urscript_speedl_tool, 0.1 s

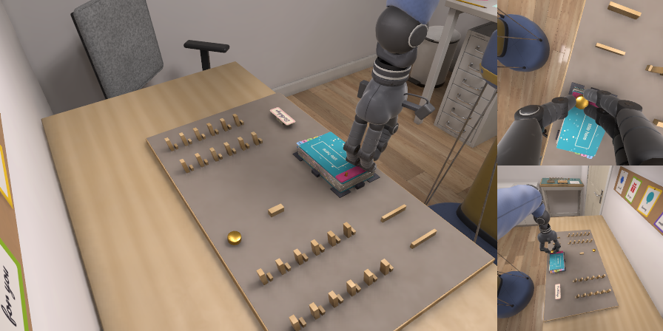R 229 498 575, -1 100 0, -72 -1 -69, 12, tips 0 -18 177, 15 15 177, -15 17 178. Base. Camera 571, -2 67 75, 100 3 0

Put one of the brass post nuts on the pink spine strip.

speedl(in_tool([0.000, 0.000, 0.000, 0.00, 0.00, 0.00]), a=5)
rq_move(232)
set_thumb([0.000, -0.031, 0.006])
set_index([0.000, 0.021, 0.005])
set_middle([0.000, 0.031, 0.005])
set_base([0.000, 0.000, 0.00])
